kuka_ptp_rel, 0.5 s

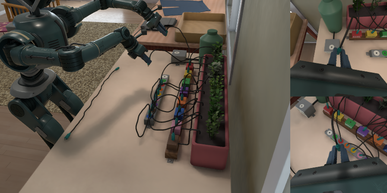R joints 96 18 -92 90 -107 58 28, 561 59 190, 48 40 -78, 74 -66 11, 12. L joints 112 69 -109 97 -109 55 21, 589 415 214, 68 8 -73, -14 -96 -24, 12. Torso joints 325. Base. Camera 846 -1152 780, -21 81 -54, 97 23 -3

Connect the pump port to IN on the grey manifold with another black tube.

R: PTP_REL {A1 -8.15, A2 -12.81, A3 -1.07, A4 -14.87, A5 -17.19, A6 -12.37, A7 13.27}
R: GRIP(0.4)
L: PTP_REL {A1 -7.59, A2 -0.76, A3 -1.39, A4 -8.82, A5 -8.80, A6 -16.54, A7 16.12}
L: GRIP(0.1)
SET_torso({t1 1.9})
